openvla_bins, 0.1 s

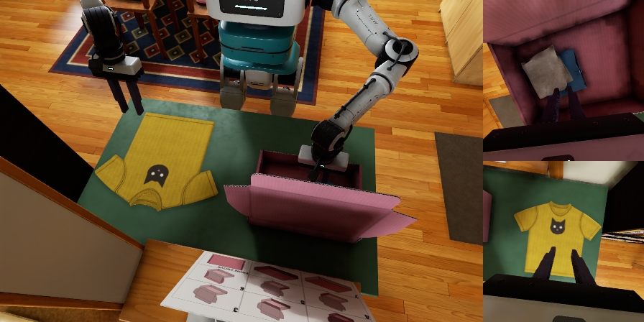R -336 -160 854, 0 65 76, -97 -17 15, 40. L 247 68 898, 15 50 85, -94 -21 28, 20. Base. Camera 903, -5 -49 -87

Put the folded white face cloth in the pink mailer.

128 128 128 128 128 128 80 129 132 136 127 130 128 40 128 128 128
